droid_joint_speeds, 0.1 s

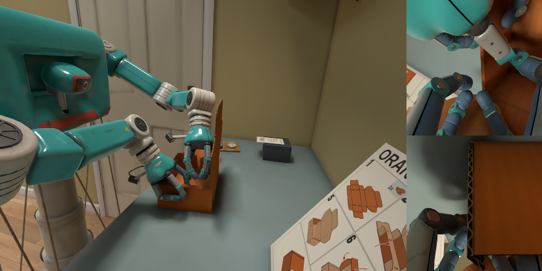R joints 56 26 -78 103 21 -83 45, 467 -61 46, 60 2 -80, 55 72 43, 13, tips 0 -11 118, 18 0 119, 0 16 119, -12 0 119. L joints 57 15 -49 74 66 -66 7, 514 -51 109, 11 -56 -82, -66 57 -48, 52, tips 0 54 123, 12 0 124, 0 -11 124, -13 0 123. Torso joints 493. Base. Camera 605 -529 373, -16 94 -30, 98 18 2

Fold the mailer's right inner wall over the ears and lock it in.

[0.00, 0.00, 0.00, 0.00, 0.00, 0.00, 0.00, 1.00, 0.000, 0.000, 0.000, 0.000, 0.000, 0.000, 0.000, 0.000, 0.000, 0.000, 0.000, 0.000, 0.00, 0.00, 0.00, 0.00, 0.00, 0.00, 0.00, 0.72, 0.000, 0.000, 0.000, -0.013, 0.000, 0.001, 0.000, 0.015, 0.001, 0.014, 0.000, 0.000, 0.000, 0.000, 0.000, 0.00]
